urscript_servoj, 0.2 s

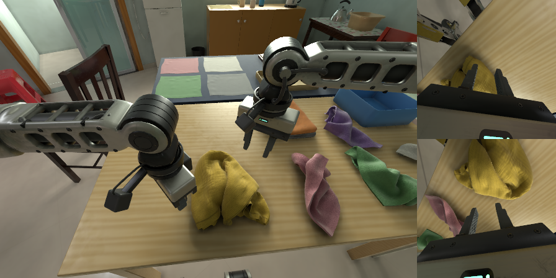R joints 97 46 -95 117 -86 88 -72, 382 -156 921, 0 0 -100, 60 80 0, 40. L joints 80 26 -85 126 83 -95 45, 294 48 883, 0 0 -100, 81 58 0, 39. Torso joints 361. Base. Head -6 46. Camera 120 -8 1235, 69 -7 -72, -10 -99 0
servoj([1.6960, 0.7971, -1.6639, 2.0477, -1.4952, 1.5306, -1.2551]) # right
rq_move(163) # right
servoj([1.3945, 0.4556, -1.4913, 2.2063, 1.4432, -1.6612, 0.7914]) # left
rq_move(165) # left
set_torso([0.361])
set_base([0.000, 0.000, 0.0000])
set_head([-0.1013, 0.7983])

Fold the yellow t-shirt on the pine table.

servoj([1.6904, 0.8531, -1.6591, 2.1426, -1.5043, 1.5327, -1.3724]) # right
servoj([1.3939, 0.4747, -1.4942, 2.2185, 1.4419, -1.6572, 0.7238]) # left
set_base([0.000, 0.000, 0.0002])
